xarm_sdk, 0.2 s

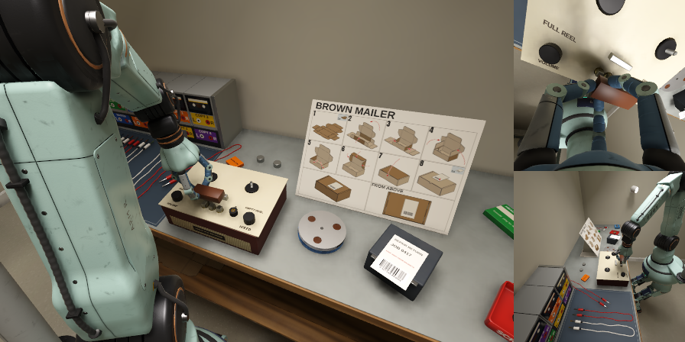R 295 113 976, 1 -15 -99, -6 -99 15, 24, tips 0 -14 145, 21 11 146, -20 11 146. Base. Camera -108 -242 1454, 69 31 -65, 33 -94 -8
arm.set_servo_cartesian([295.4, 112.6, 976.0, 171.2, -1.2, -3.1])
arm.set_gripper_position(147)
arm.move_thumb(0.0, -14.3, 144.5)
arm.move_index(20.8, 10.8, 145.7)
arm.move_middle(-20.4, 10.5, 145.7)
base.move(0.0, 0.0, 0.0)

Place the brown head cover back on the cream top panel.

arm.set_servo_cartesian([295.4, 112.6, 962.0, 171.0, -1.4, -2.9])
arm.set_gripper_position(54)
arm.move_thumb(1.0, -9.0, 142.0)
arm.move_index(-12.1, 3.7, 127.6)
arm.move_middle(10.6, 5.4, 129.6)
base.move(0.2, 0.0, 0.0)
